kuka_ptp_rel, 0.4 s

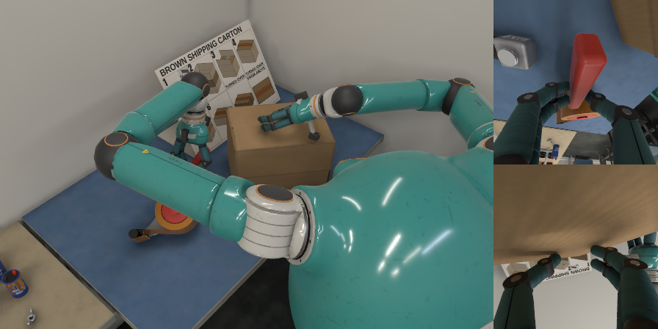R joints 77 41 -63 120 36 -61 -22, 485 74 1032, 61 58 -55, -60 78 16, 44, tips 0 -31 146, 12 30 147, -12 30 147. L joints 79 67 -68 96 91 -99 92, 446 309 941, -17 16 -97, -70 -72 1, 16, tips 0 18 145, 12 -15 147, -12 -14 145. Torso joints 481. Base. Camera -433 412 1786, 70 -20 -69, -28 -96 0

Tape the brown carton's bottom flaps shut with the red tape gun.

R: PTP_REL {A1 -0.41, A2 -0.07, A3 -0.21, A4 -0.24, A5 -0.09, A6 0.34, A7 -0.03}
R: GRIP(45.7)
L: PTP_REL {A1 -2.30, A2 -5.82, A3 -3.29, A4 -5.09, A5 -4.12, A6 4.56, A7 0.25}
L: GRIP(0.8)
SET_torso({t1 1.5})
